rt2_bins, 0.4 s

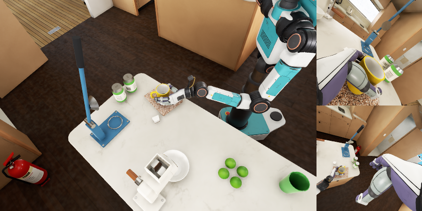R 449 51 620, 0 0 -100, 100 0 0, 93, tips 15 -10 122, 21 103 119, 4 105 123, -13 105 119, -28 101 98. L 655 153 71, 76 -62 -20, -62 -78 5, 91, tips 15 5 122, 21 -102 119, 4 -100 123, -12 -100 119, -28 -98 100. Camera 637 809 918, 4 -56 -83, -99 7 -10

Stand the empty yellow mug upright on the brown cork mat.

0 128 128 128 128 128 128 0 128 128 128 128 128 128 128 128 128 128 128 128 128 128 128 107 145 146 128 128 128 0 128 129 128 128 128 128 128 126 128 128 125 128 128 127 127
